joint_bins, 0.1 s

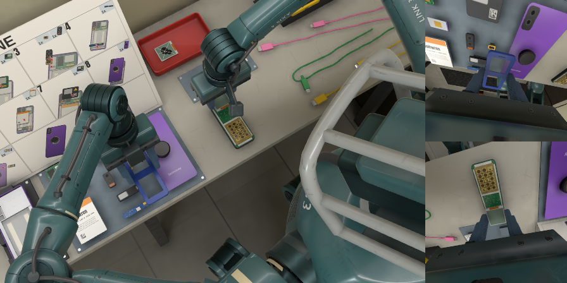R joints 112 16 -118 104 -74 65 91, 408 -35 52, 1 0 -100, 20 98 0, 37. L joints 95 42 -99 101 108 -97 47, 395 190 69, -34 6 -94, -19 -98 1, 49. Torso joints 265. Base. Camera 92 280 1059, 24 -22 -94, -68 -73 0

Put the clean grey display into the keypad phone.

127 128 126 131 125 126 132 68 128 128 128 128 128 128 128 92 128 128 128 128
